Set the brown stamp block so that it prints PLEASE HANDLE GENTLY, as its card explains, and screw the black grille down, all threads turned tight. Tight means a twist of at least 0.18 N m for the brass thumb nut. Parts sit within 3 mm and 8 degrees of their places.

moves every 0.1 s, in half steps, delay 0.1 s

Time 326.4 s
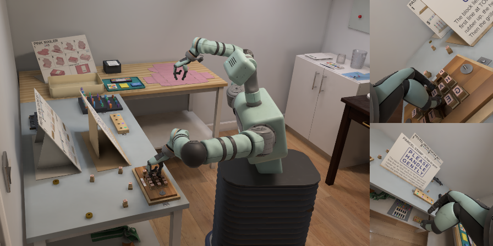C526 R504666725500600500400500495010t513523604i513555605m505536562e593642755 L481730593496600501592503539009t513476605i513445606m505464559e519665531

L451454473498520498500m500500502
L414474455498534496500m500500502
L401494447498538496500m500500502
L410510451498536498500
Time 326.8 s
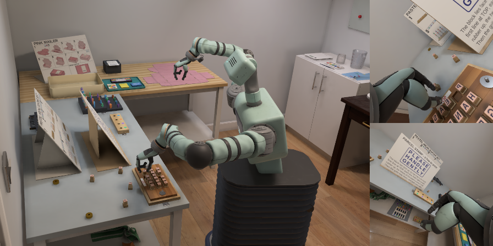C526 R504666725500600500400500495010t513523604i513555605m505536562e593642755 L467722587499600500598501521009t513476605i513445606m505464561e523663526

L444532469500524500500
L475550485
L494548494
L502536498500502500500
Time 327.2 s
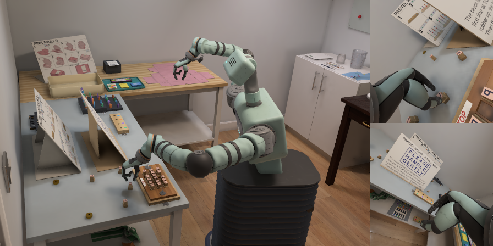C526 R504666725500600500400500495010t513523604i513555605m505536562e593642755 L456730581500600500600500508009t513476605i513445606m505464562e524670524

L504520500
hold
L502498498
hold
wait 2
